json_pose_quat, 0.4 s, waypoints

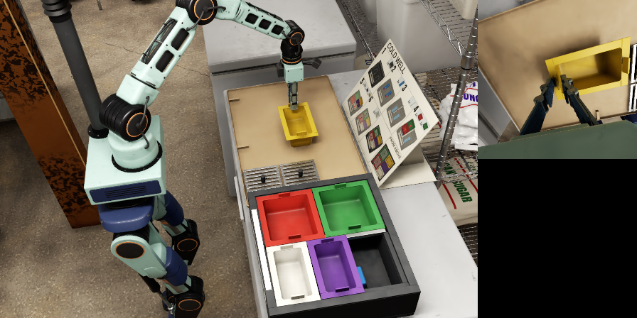R 548 284 87, 0 0 -100, 0 -100 0, 20. Base. Camera 290 -1151 1316, 2 70 -72, 99 -12 -9
{"arm": {"position": [0.548, 0.284, 0.087], "rotation": [0.001, -1.000, -0.001, -0.002], "gripper": 0.020}, "base": [0.000, 0.000, 0.000]}

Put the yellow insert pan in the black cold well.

{"arm": {"position": [0.548, 0.284, 0.086], "rotation": [0.001, -1.000, -0.002, -0.003], "gripper": 0.000}}
